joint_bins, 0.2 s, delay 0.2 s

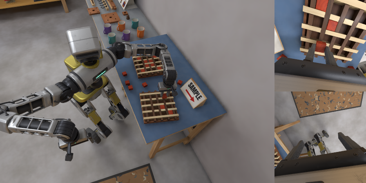R joints 2 116 14 121 -60 90 -117, 314 -345 192, 0 0 -100, -50 -86 0, 110. L joints 79 51 -70 103 -94 103 7, 445 242 83, 0 0 -100, -67 -74 0, 30. Torso joints 344. Base. Camera 649 -352 983, -33 45 -83, 78 63 3

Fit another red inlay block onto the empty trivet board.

128 128 128 128 128 128 128 255 127 125 127 128 126 126 131 0 128 128 128 128
